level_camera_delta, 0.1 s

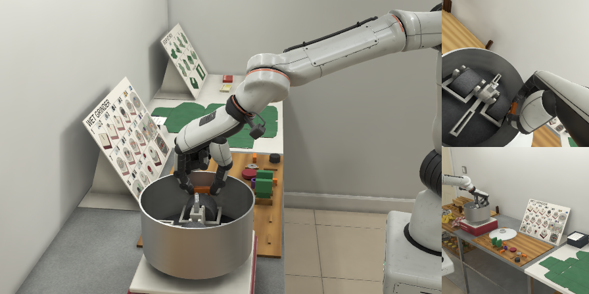R -36 545 996, 2 99 14, -100 1 9, 15, tips 20 41 176, 22 92 178, 10 64 89, -15 61 79, -31 59 72. Base. Camera 1541, 0 41 91, 100 -1 0

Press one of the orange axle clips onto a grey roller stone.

R500499500500500500486t501511498i501489498m500500499r500500499l501499501 B500500500
